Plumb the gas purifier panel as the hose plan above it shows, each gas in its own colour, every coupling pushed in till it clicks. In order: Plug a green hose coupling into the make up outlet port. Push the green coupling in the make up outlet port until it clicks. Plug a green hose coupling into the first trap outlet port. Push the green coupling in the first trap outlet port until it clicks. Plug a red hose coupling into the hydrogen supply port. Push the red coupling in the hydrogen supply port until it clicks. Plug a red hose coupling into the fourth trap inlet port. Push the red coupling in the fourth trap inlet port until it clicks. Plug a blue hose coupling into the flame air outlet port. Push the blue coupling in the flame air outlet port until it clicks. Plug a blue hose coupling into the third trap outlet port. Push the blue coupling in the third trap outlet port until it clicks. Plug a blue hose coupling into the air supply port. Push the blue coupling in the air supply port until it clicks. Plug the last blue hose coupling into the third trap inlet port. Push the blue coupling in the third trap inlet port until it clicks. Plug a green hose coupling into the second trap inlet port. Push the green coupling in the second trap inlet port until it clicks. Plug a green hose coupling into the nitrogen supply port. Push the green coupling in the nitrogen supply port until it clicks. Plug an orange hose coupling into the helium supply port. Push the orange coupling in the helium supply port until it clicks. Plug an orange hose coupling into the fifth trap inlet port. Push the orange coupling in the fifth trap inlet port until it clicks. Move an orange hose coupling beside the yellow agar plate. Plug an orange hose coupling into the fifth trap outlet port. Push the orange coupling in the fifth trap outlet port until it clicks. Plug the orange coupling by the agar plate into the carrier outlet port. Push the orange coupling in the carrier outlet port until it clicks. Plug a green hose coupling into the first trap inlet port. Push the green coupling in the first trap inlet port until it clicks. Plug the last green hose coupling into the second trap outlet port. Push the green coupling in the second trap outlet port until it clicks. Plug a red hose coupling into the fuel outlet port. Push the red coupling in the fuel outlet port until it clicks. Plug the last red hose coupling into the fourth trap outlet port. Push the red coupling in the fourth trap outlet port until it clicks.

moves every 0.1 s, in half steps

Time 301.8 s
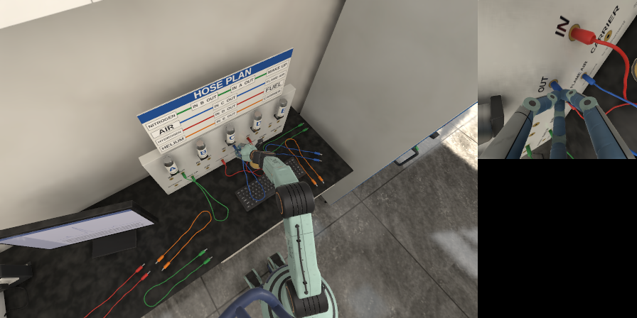C562 R501758404447560560519578440000t500498647i507508649m494508649e544663302

R518488472t500480500i512503498m488503498
R522484464t500483500i512505499m488505499
R524484460
R528482456
R534478450
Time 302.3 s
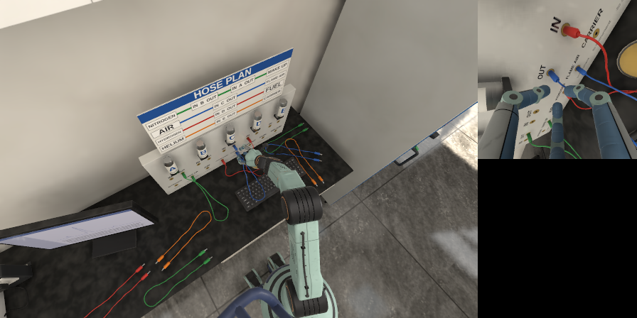C562 R507754394447559561518578441027t500478647i518511647m482511647e547656295

R536474444
R534476444
R522486464
hold
R500500500
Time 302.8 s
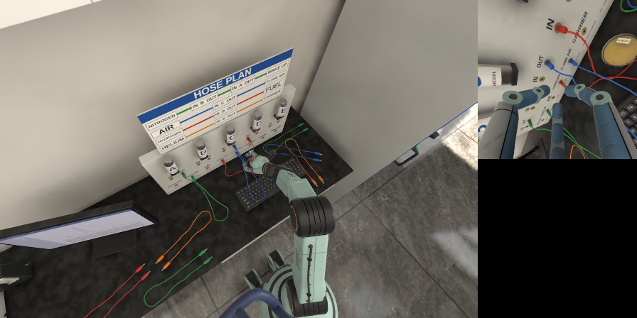C562 R514749383447559561518578441028t500478647i519511647m481511647e550649287

hold
hold
B500496500
B500490500
B500484500
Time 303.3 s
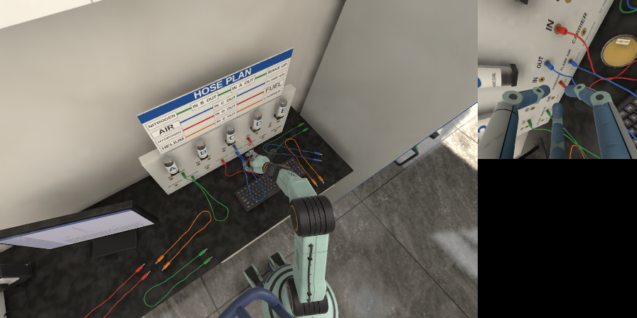C562 R515749384447559561519578441028t500478647i519511647m481511647e551649288

B500477500
B501472500
B501469500
B500468500
B500467500
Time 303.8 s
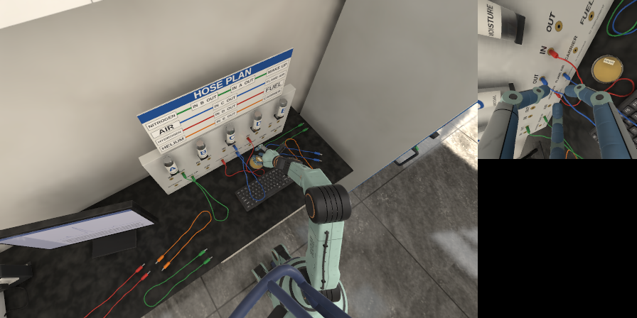C562 R526749392447559561519578440028t500478647i519511647m481511647e564649296

B500468499
B501470499
B501474500
B500480500
B500486500
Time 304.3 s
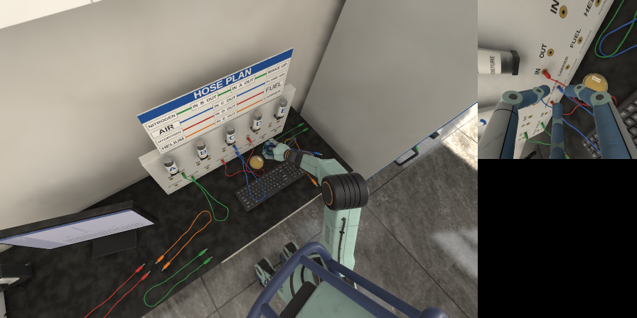C562 R541749402447559561518578440028t500478647i519511647m481511647e577649304

B500493500
R498500500
hold
hold
hold
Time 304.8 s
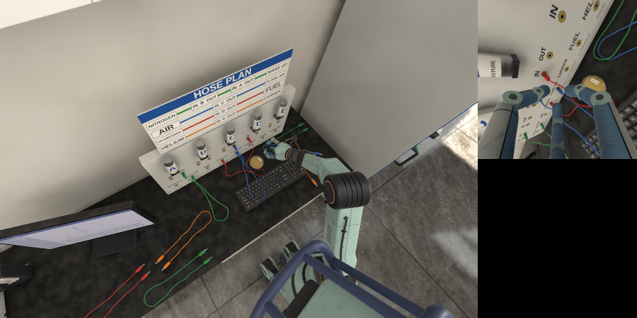C562 R542749402447559561519578440028t500478647i519511647m481511647e578649305

hold
R516496500498508498500
R534492500496516498500
R548496504492524496500
R554504512488532494500
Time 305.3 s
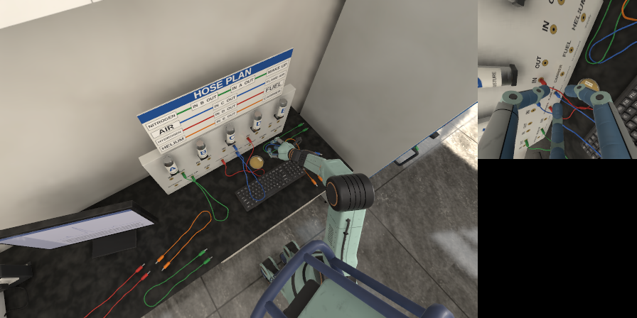C562 R549749403454562564513576436028t500478647i519511647m481511647e579647303

R556510516488534494500
R554514518488534494500
R554516518488534494500
R552516520490534494500
R550518520490536494500
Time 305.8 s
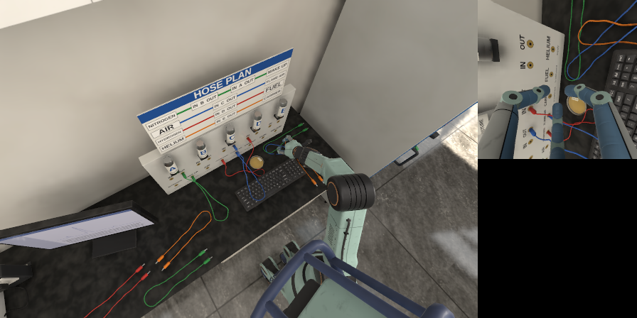C562 R565753408479571567494568427028t500478647i519511647m481511647e580647304

R550520520490536494500
R548520522492536496500
R546520522492536496500
R546518522492536496500
R544518522494534494500
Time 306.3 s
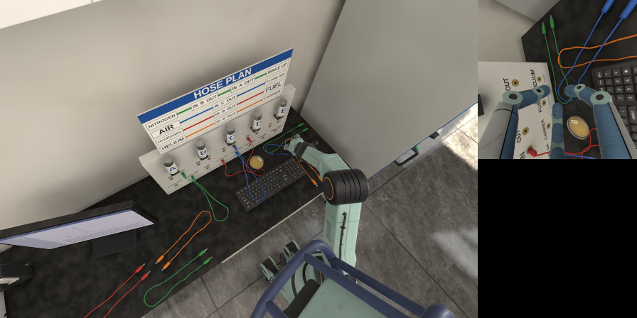C562 R579759413503577564471562427028t500478647i519511647m481511647e579651309

R542520522494534494500
R540520522494536496500
R538520520494536496500
R538522518496536496500
R536522518498536496500
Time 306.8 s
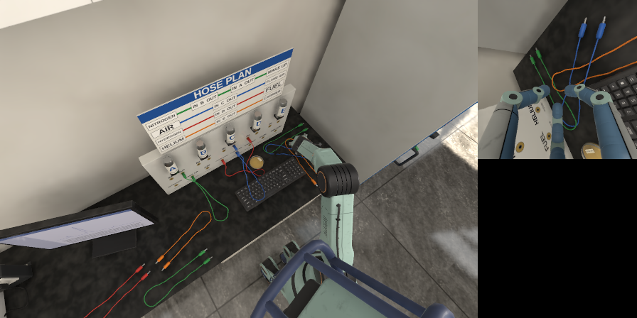C562 R591765418526580554450559437028t500478647i519511647m481511647e578659318

R534522516498536494500
R530522514498536494500
R530522514498536496500
R528522510500536496500
R526522508500536494500
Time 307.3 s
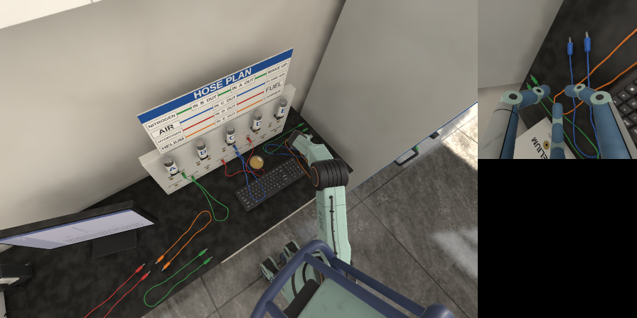C562 R600771421545580540433560456028t500478647i519511647m481511647e577669327

R524522506500536494500
R522522504500536494500
R520522500500536494500
R518524496500534494500
R518524492500534494500
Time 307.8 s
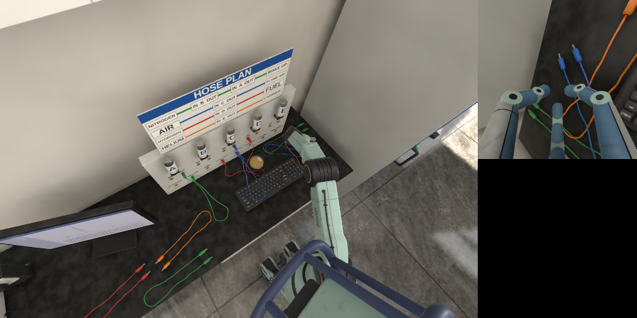C562 R606777421560577522426564480028t500478647i519511647m481511647e576682335

R516522488502536494500
R514522482500536492500
R514524478498534492500
R512526476498534492500
R512526472498534490500
